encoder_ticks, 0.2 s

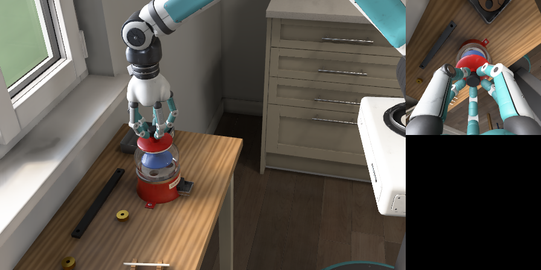R joints 2 35 88 0 58 -165, 655 -18 190, -1 0 -100, -95 30 1, 31, tips 0 -23 147, 23 -8 146, 14 20 147, -14 19 147, -23 -7 147. Torso joints 654. Base. Camera 384 862 801, 14 -81 -57, -99 -14 -4
2070,2446,3047,2051,2703,174,31,0,-23,147,23,-8,146,14,20,147,-14,19,147,-23,-7,147,654,0,0,2048

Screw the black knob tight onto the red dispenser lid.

2069,2442,3052,2049,2695,136,24,0,-20,147,19,-7,146,11,16,147,-12,16,147,-19,-7,147,654,0,0,2048
